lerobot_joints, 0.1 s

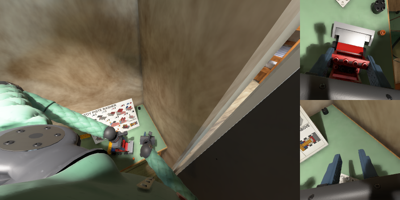R joints 5 11 -67 107 -34 -59 54, 487 227 97, 76 35 -54, 41 -91 -2, 35. L joints 50 81 -113 132 29 -37 13, 323 360 96, 14 -27 -95, -89 -47 0, 63. Torso joints 904. Base. Head 25 45. Camera 131 41 915, 64 30 -71, 42 -91 0
{"right_j1.pos": 5.2, "right_j2.pos": 10.8, "right_j3.pos": -66.5, "right_j4.pos": 107.0, "right_j5.pos": -33.7, "right_j6.pos": -58.5, "right_j7.pos": 54.0, "right_grip.pos": 31, "left_j1.pos": 49.8, "left_j2.pos": 81.0, "left_j3.pos": -112.9, "left_j4.pos": 132.1, "left_j5.pos": 29.4, "left_j6.pos": -37.1, "left_j7.pos": 13.2, "left_grip.pos": 57, "t1.pos": 903.7, "forward.pos": 0.0, "left.pos": 0.0, "turn_left.pos": 0.0, "pan.pos": 25.0, "tilt.pos": 45.0}

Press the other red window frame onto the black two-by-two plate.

{"right_j1.pos": 5.1, "right_j2.pos": 10.8, "right_j3.pos": -66.6, "right_j4.pos": 107.1, "right_j5.pos": -33.7, "right_j6.pos": -58.5, "right_j7.pos": 54.0, "right_grip.pos": 31, "left_j1.pos": 49.3, "left_j2.pos": 80.5, "left_j3.pos": -112.9, "left_j4.pos": 131.4, "left_j5.pos": 28.7, "left_j6.pos": -36.7, "left_j7.pos": 13.7, "left_grip.pos": 48, "t1.pos": 903.7, "forward.pos": 0.0, "left.pos": 0.0, "turn_left.pos": 0.0, "pan.pos": 24.9, "tilt.pos": 45.0}
